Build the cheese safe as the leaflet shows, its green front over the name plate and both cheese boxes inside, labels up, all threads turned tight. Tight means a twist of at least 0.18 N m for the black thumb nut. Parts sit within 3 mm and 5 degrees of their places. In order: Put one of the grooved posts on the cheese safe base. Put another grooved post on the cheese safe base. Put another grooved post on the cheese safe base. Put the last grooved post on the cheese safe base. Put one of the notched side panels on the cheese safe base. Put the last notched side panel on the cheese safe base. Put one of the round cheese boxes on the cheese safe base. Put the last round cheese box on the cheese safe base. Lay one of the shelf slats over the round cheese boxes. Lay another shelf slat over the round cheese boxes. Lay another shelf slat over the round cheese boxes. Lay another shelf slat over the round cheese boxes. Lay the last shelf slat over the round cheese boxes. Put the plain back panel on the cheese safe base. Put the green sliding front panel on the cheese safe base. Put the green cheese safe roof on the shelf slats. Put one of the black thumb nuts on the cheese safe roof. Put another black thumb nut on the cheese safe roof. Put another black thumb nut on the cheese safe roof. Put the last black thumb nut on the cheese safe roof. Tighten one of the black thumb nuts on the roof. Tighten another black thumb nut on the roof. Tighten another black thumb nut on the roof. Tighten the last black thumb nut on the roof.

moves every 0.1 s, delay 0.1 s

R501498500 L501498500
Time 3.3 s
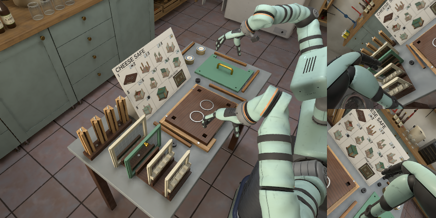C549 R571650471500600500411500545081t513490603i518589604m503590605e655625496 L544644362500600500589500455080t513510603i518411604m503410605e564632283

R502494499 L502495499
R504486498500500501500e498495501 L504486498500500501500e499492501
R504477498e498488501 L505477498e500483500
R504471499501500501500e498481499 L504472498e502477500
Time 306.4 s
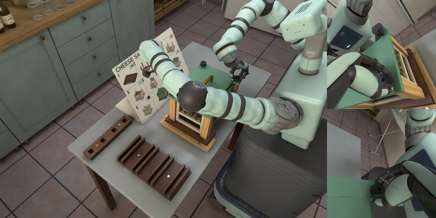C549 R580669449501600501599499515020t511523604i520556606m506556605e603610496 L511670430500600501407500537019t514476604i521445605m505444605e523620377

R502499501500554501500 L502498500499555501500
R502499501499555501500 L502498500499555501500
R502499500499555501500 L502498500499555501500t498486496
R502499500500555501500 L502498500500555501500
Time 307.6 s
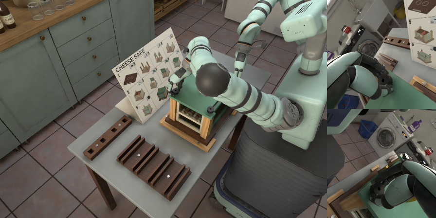C549 R580670450501600500458500409020t513523604i520556606m506556604e633604525 L512670430500600500583500556019t513477604i520445605m505444605e533602373

hold
L502498499
R502499499 L502498498
R502499499 L502498498
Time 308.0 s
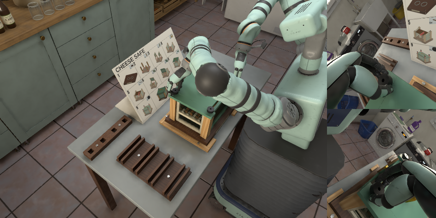C549 R580669450500600499458500409021t513523604i520556605m505555605e634604525 L512670430500600500583500556019t512477604i520445605m505444605e533602373

R502499499 L502498499
hold
hold
R502499500501502500500t501505499i500496499m500498499 L502497501t500492498i499504499m500504499
R502498500501503500500t500501500i500500501m500499500 L502497501500501500500t499500500i500501500m500501500
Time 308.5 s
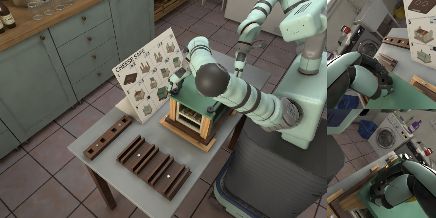C549 R580669450500600500458500409021t513523604i520556605m505555605e633604524 L512670430500600500583500556019t512477604i520445605m505444605e534602372

R502498500501503500500t500499500i500501500m500501500 L501497501500502500500t500501500i500499500m500499500
R501498500500498501500t500499500i500502500m500502500 L501497500500499501500t500501500i500498500m500498500
R501499500500478500500t501498500i500502499m500503500 L501498500500478501500t500502500i500498500m500498500
R501500501500456500500t501497500i500503500m500503500 L501498501500456500500t500502500i500497500m500497500
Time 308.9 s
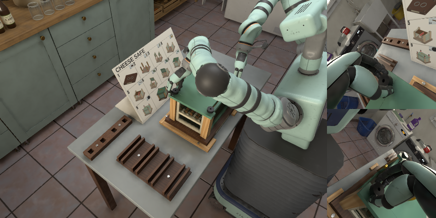C549 R580669450500600501457500410024t512521605i520558606m505557606e634603524 L512669430500600500583500556023t512479605i521444605m505442606e534602373

R500500502500446500500t500495500i500505500m500506500 L500499502500446500500t500505500i500494500m500495500
R500499500500444499500i500504500m500504500 L500500501500444500500i499494500
R501498497500443499500m501502500 L501499499500444500500i499496500m500498500
R501498497500443499500t500499500 L502498497500445500500i500499500
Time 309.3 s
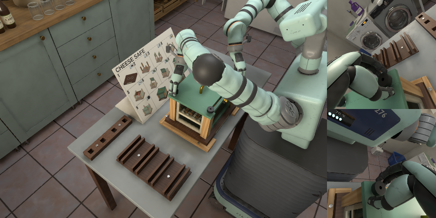C549 R580670451500600501529501404033t513517605i520562606m505562606e620617524 L512669431500600500521500598032t512482605i520438605m505437606e532604385

R501498497500444499500 L502498498500445500500i500501500
R501499498500444500500 L501499499500445500500
R501499499501444500500 L500499499500445500500
R501499499501444500500 L500499499500445500500
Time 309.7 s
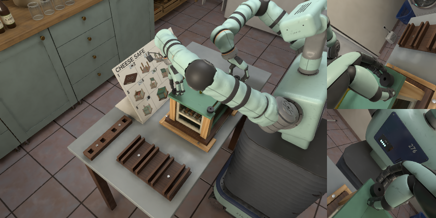C549 R580669450500600499592500460034t513516605i520563605m506562606e606617509 L512669431500600500440500580034t512484605i520437605m505437606e528612386

R502499498501444500500e495473456 L501499498500445501500
R502498499502444501500 L502499498501445501500
R502498500502444501500 L502498499501444501500
R503498500501444500500 L502498500501444500500
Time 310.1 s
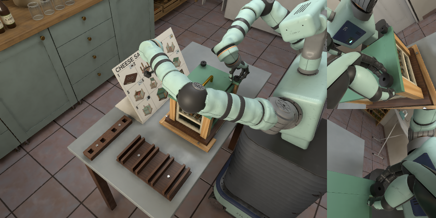C549 R580669449500600499595500532034t513516605i520563605m506562606e603607491 L511669430499600499402500519034t512484605i520438605m505437606e522623372

R503498501501444500500 L502498500501444500500
R502499501500444501500 L502498500501444501500
R502499501500444501500 L502498500501443502500
R502498501500444500500 L503498501502443502500
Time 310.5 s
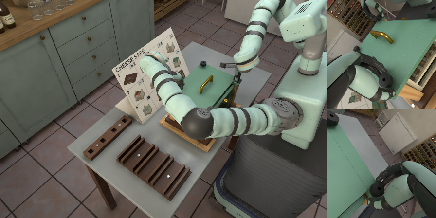C549 R580669449500600500527500596034t513516605i520563605m506562606e609597483 L511669430500600498428498430034t512484605i520438605m505437606e526627352

R502498501500445500500 L503498501502444501500
R502498500500449500500 L503498501502449501500
R502499501500468500500 L502497501502469501500
L502497501502490501500
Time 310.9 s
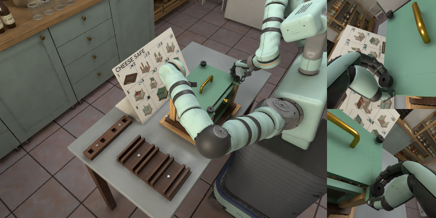C549 R580669449500600501447500585034t513516605i520563605m506562606e616592491 L512669430501600498504498400034t512484605i520438605m505437606e534626338

R500499500
L501499500500500501500
hold
hold
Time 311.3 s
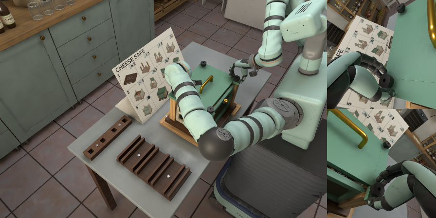C549 R580669449500600501439500579034t513516605i520563605m506562606e617592492 L511669430500600500514500401034t512484605i520438605m505437606e534626337

hold
hold
hold
R501498501 L501499501
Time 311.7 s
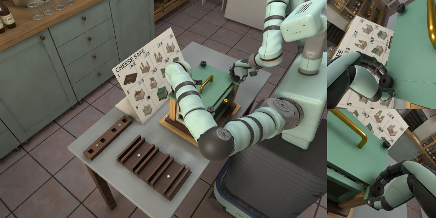C549 R580669449500600500439500580034t513516605i520563605m506562606e617592492 L512669430500600500514500401034t512484605i520438605m505437606e534626337

R501498501
hold
hold
Rt500506500i500494500m500494500 L502498499500502500500t500494500i500506500m501506500
R501500499500501500500t500511500i500489500 L502499498500503500500t500490500i500511500m501511500
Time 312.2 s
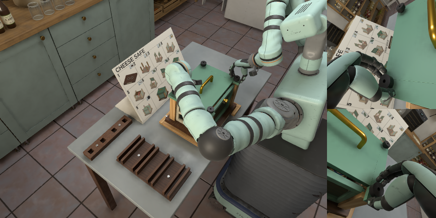C549 R580669450500600500439500580034t513516605i520563605m506562606e617592493 L512669430500600500514500401034t512484605i520438605m505437606e534626337

R501500499500502500500t500506500i500494500m500494500 L501499499500503500500t501495499i500502499m500503499
R502499500499503500500t500505500i500494500m500494500 L501499500500503500500t501500500i500502500m500502500
R502499500499503500500t500503499i499497499m500498499 L502499500500503500500t500495499i499503499m500503499
R502499500500506500500t501510497i499494498m500495498 L502498500500506500500t500489498i499508499m500507498e499497503
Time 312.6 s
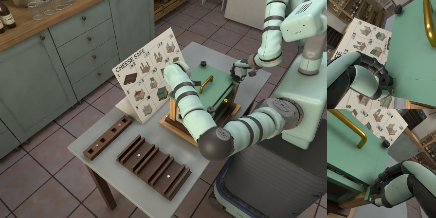C549 R580670449500600500442500581022t513522605i521556606m506557606e617592492 L512670430500600500509500400024t513479604i520442605m505442605e534626337

R501499500501524500500t502516495i498493498m499494497 L501498500500524500500t501483495i499509498m499508497
R501499500500544500500t502517495i499493498m499493497 L501499500500544500500
R501499500500553500500i498491498m499492497 L500499500500553500500i499509497m500508497
R500499500501554500500 L500498501500555500500
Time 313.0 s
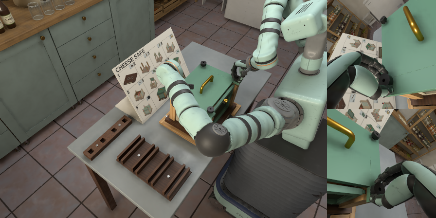C549 R580670449501600500475501597020t512523604i520555605m505556605e613593487 L512670430500600499473499404020t513477604i520444606m505444605e531626341

R501499500501554500500e482519496 L502498502500556500500t500485496
R502499500500554501500 L503498502500556500500e485497547
R502499501500554501500 L502498502499555500500
R502499501500554500500 L502498501499555501500
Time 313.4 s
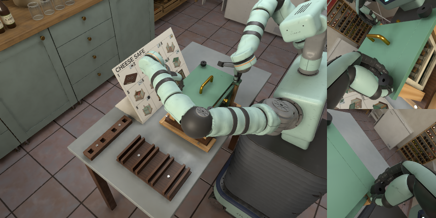C549 R580670449500600500555500584020t512523604i520555606m505556605e606600484 L511670430500600501410500456020t513477604i521445605m506445605e524626358

R501499500500554500500 L502499501499554501500
R501499500500554500500 L503499501499555501500
R502499501500554500500 L503498501499555501500
R502500501500554500500e509523541 L502498501499555501500
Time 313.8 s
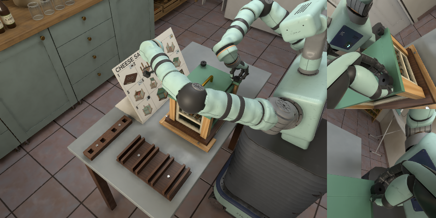C549 R580670449500600500599500516020t512523604i520555606m505556605e602612496 L511670430500600501407500537020t513477604i521445605m506445605e523621377

R502500501500554501500 L502498500499555501500
R502499501500555501500 L502498500499555502500
R502499500499555501500 L502498500499556502500
R502499500499555501500 L502498500499556501500
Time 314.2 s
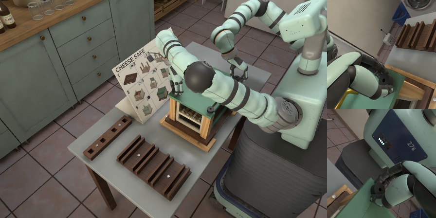C549 R580670450500600501578500438020t512523604i520554606m505556605e608619514 L512670430501600501464499593020t513477604i521445605m506445605e528610386

R502499500500555501500 L502498499499555501500
R501499500500554501500 L501498499500555501500
R501499500500554501500 L501498499500555501500
R502499500499551501500 L501498499500551501500
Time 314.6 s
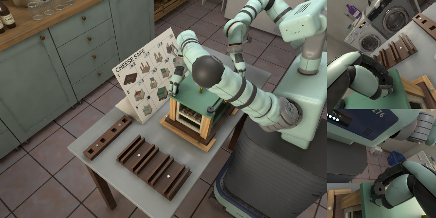C549 R580670450501600501506501400020t512523604i520554606m505556605e623617527 L512670430501600500546500589020t513477604i521445605m506445605e532604381

R502499499499531501500 L502498500501532500500
Re507489497 L501498500501511500500
R501499501500501501500
R501499501
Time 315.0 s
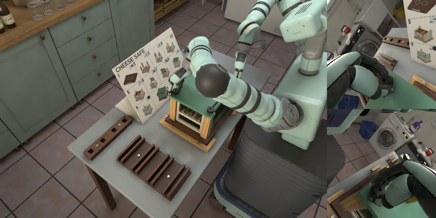C549 R580670449501600500459500409020t512523604i520554606m505556605e632608526 L512670430500600500583500556020t513477604i521445605m506445605e533603373

hold
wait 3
R501500499 L501498499
hold
hold
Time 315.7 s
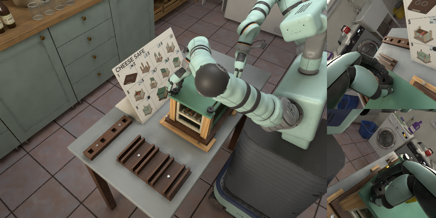C549 R580670450500600500459500409020t512523604i520554606m505556605e632607526 L512670430500600500582500557020t513477604i521445605m506445605e533603372

R501498501501502501500t502512497i499494498m500494498 L501498500500501500500t500488497i499506499m500505499
R501498501501503501500t501504499i500498499m500498499 L501497501500502500500t500496499i500502500m500502500
R502498500500503500500t500499500i500501500m500501500 L501497501500503501500t500501500i500499500m500499500
R502498500500499500500t500499500i500501500m500501500 L501498500500499501500t500501500
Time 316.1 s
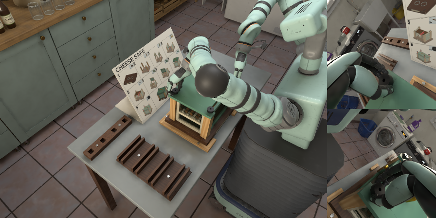C549 R580670450500600500457500410020t512523604i520555606m505556605e633606526 L512670430500600500583500556020t513477605i521444605m506444606e533603372

R501499501501478500500t500498500i500502500m500502500 L501498500500478500500t500502500i500498500m500498500
R500499501501456500500t500498500i500502500m500502500 L501498500500455500500t500502500i500498500m500498500
R500499501499446500500t500494500i500507500m500505500 L500499502500446500500t500505500i500495500m500495500
R500499500499444499500 L500499501500444500500
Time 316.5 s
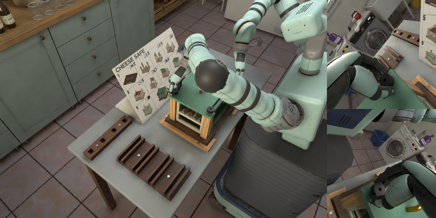C549 R580669450499600502488501401025t512520604i520558606m505559606e627613527 L512669430500600500561500580025t513480605i521442605m506442606e533603379

R500499498500444499500t501497500i500505499 L501499499500444500500t500503500i499497500
R501498497501443500500i500501500 L502498498500445500500m500498500
R502498497501443500500m501500500 L502498498500445500500i499499500m500499500
R502499497501444500500i500499500 L501499499500445500500
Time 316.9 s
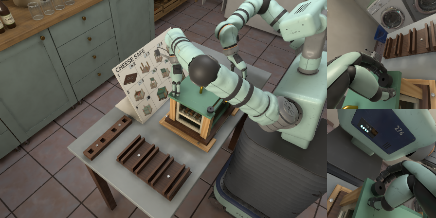C549 R580670450499600500567501426035t512516604i520564605m505563606e611620518 L511669431500600500479500598033t513484605i520438605m506438606e530607387

R501499498501444500500 L500500499500445500500
R501499499501444500500 L500499499500445500500
R502499499501444500500 L501499498500444500500
R502498499502444500500 L502499498501444501500
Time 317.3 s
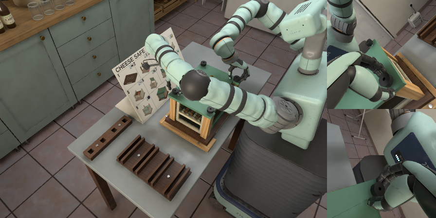C549 R580670450499600499600501502034t512516604i520563605m506563606e603614500 L511669431500600499413500549034t513484605i520437605m506437606e524618380

R502498499502444501500 L502498499501444501500
R503498500501444501500 L502498499501444500500
R503498501501444501500 L502499500501444501500
R502498501501444500500 L502498501501444501500
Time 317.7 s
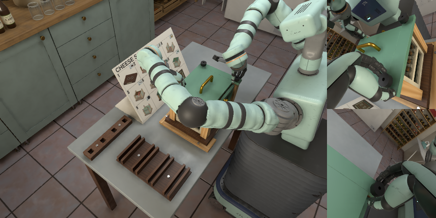C549 R580670449500600499565501576034t512516604i520563605m506563606e605602486 L511670430500600498406499466034t513484605i520437605m506437606e523627362

R502498501501444500500 L502498500502444501500
R502499501500444500500 L502498500502444501500
R502499501500445500500 L503498500502444501500
R502498501500449500500 L503498501502448502500
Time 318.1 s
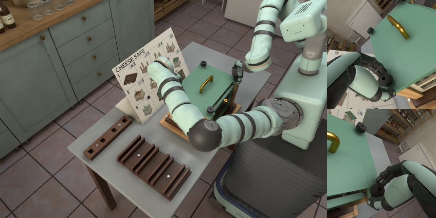C549 R580670449500600500484500599034t512516604i520563605m506563606e612594486 L511670429500600498464498407034t513484605i520437605m506437606e530627343

R502498500500468500500 L503497502502468502500
hold
hold
hold
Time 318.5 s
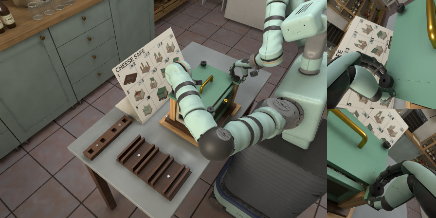C549 R580669449500600501439499579034t512516604i520563605m506563606e617592493 L512669430500600500513500401034t513484605i520437605m506437606e534627337

R501499500499502500500t500503500i500497500m500496500 L501499499500501500500t500496500i500503500m500504500
R502499500499503500500t500508500i500491500m500491500 L502499500500503500500t500491500i500509500m500509500
R502499501499503500500t500502500i500499500m500498500 L502499500500504500500t500497500i500501500m500502500
R501499501500503500500t501508498i499497499m500497498 L501498500500503500500t500492498i500504499m499504498
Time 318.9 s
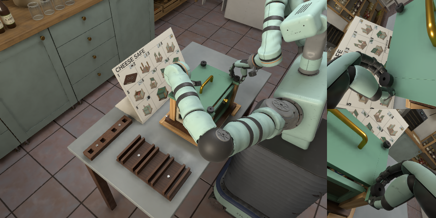C549 R580670449500600500441500581028t513519605i520560605m506559606e616593493 L511670430500600500511500401027t513481605i520441606m506441606e534627337

R501499500500503500500t501512497i499495499m499495498 L501498500500502500500t501487496i499506498m499506497
R501499499500506501500t501516496i499492498m499493497 L502499500500506500500t501483495i499509498m499508497
R501498500500524501500t501513497 L502499500500525500500t502486496m500507498
R501498501500544500500t502514496m500492497 L501498501500545500500e486500522
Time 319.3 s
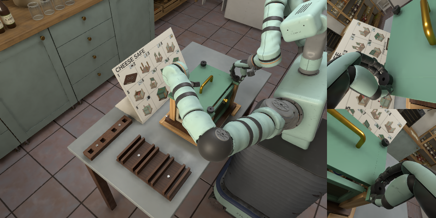C549 R580670449500600500446500584021t512523604i520557605m505557605e616593492 L511670430500600500505500400020t512476604i520443605m505444604e534627337

R500499500500553499500 L500499501500553500500t501487496
R501499500500555500500i499494499m500492498 L501499501500555500500
R502499500500554500500 L502498501500555500500t499487496
R502499501500554500500 L502498501499555500500
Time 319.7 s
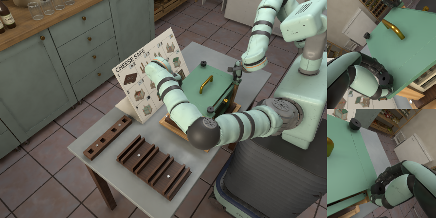C549 R580670449500600499518501598020t512524604i520556605m505557605e609596484 L511670429500600500436500423019t514476604i520443605m505445604e527628349

R501499501500554500500 L502499501499555501500e489494549
R501499501500554500500 L502499502499555501500
R502499500500554500500 L502498501499555501500
R502499500500554500500 L502498501499555501500
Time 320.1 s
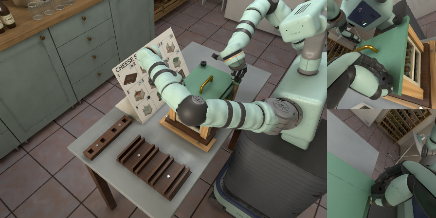C549 R580670449500600499585500553020t512524604i520556605m505557605e603606489 L511670430500600501400500496019t513476604i520443605m505444605e522626368

R502499500500554500500 L503499501499554501500
R502499501500554500500 L503498500499554501500
R502499501499555500500 L502498499499555501500
R502499500499555501500 L501498499499556502500
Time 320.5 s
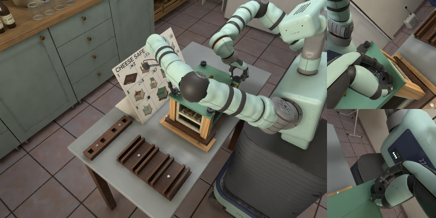C549 R580670450500600501596500473020t512524604i520556605m505557605e604617506 L511670430501600501429500571020t513476604i520443605m505444605e525616383

R502499500500555501500 L501498499499556502500
R502499500500555501500 L502498499499555501500
R501499500499555501500 L501498499500555501500
R501499500499554501500 L501498499500554501500
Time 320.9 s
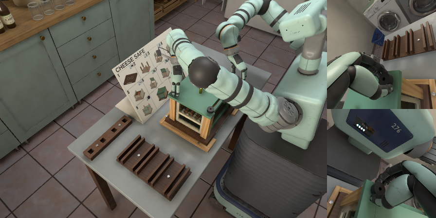C549 R580670450500600501544501410020t512524604i520556605m505557605e615621522 L512670430500600500506500600020t513476604i520443605m505444605e531607385

R501499499500554501500 L501499499500554500500
R501499499500551501500 L501499499500550500500
R502499499499531502500 L501498499500531500500
R502499499499510502500
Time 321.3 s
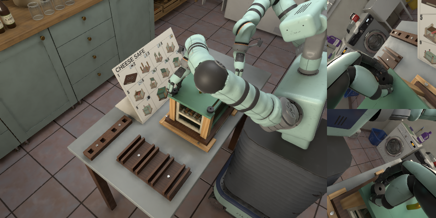C549 R580670450501600500465501406020t512524604i520556605m505557605e630611528 L512670430500600499577500564020t513476604i520443605m505444605e533603374

Rt502511497m500493497
Rt502509498i500496499m500494498 Lt499487496
Rt502510498
Rt501508498m500495499 Lt499490498i500506499m500504499
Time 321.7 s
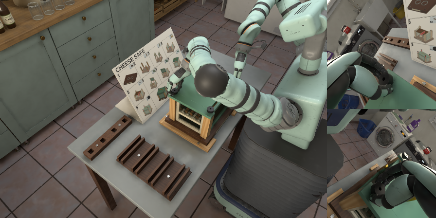C549 R580670450500600499457499410021t513523604i520556605m506557605e632609528 L512670430500600499582500557020t513476604i520443605m505444605e533603373

R501498500t500503500i499499500m500498500 L501498500501501500500t500497500i500502500m500501500
R501498500501501500500t500500499i499501500m500501500 L501497501501502500500t501500500i500499500m500499500
R501498500501503500500t500499500i499501500 L501497501500503501500t501501500i500498500m500499500
R501498500500499500500t500499500i500502500m500502500 L502498500500499501500t500502500i500498500m500498500
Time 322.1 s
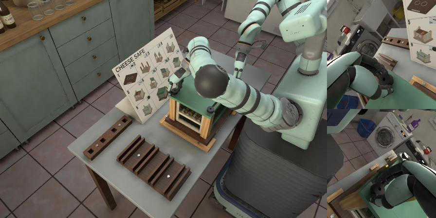C549 R580670450500600500456500410023t512522604i520557605m506557606e632609527 L512670430500600500583500556022t513477604i520442606m505443605e533603372

R501499500500478500500t500498500i500503500m500502500 L501498500500478500500i500498500m500498500
R500499500500456500500t500496500i500504500m500504500 L500498501500455499500t500504500i500496500m500496500
R499499501500446500500 L500500502500446500500i500498500
R500499500500443500500 L500500501500444500500
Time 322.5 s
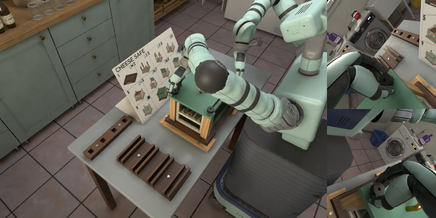C549 R580670450500600501487501401028t512519604i520560605m506560605e627616528 L512669430500600500560500580027t513480604i520439606m505441605e533603379

R501499498500443500500i500501500 L501498498500444500500
R502499497500443499500 L502498498500445500500
R502498497501443499500 L502498498500445500500t500501500
R501499498501444500500t500499500 L501499499500445500500i500499500
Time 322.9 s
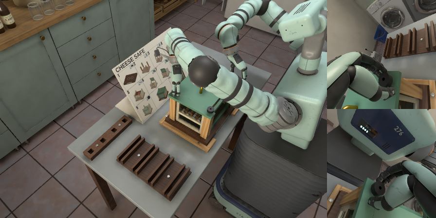C549 R580670450499600500567500426033t512517604i519562605m506562605e611622519 L511669431500600500479500598031t513482604i520438606m505438605e530608387

R500499499501444500500e481479455 L501500499500445500500t500501500
R501499499501444500500 L501499499501445500500t500501500m500499500
R502498498501444500500 L501499498501445500500t500501500
R502499499501444501500 L501499498501445500500t500501500
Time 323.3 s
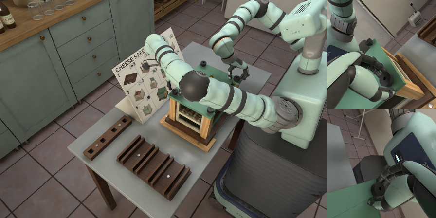C549 R579670450500600499600500502033t512516604i519562605m506562605e602614500 L511669431499600500413499548032t513483604i520437606m505438605e524618380

R502499500501444501500 L502499499501444500500
R503498501501443501500 L502499500501444500500
R503498501501443501500 L502498500501444500500
R502498501501444501500 L502497500501444500500
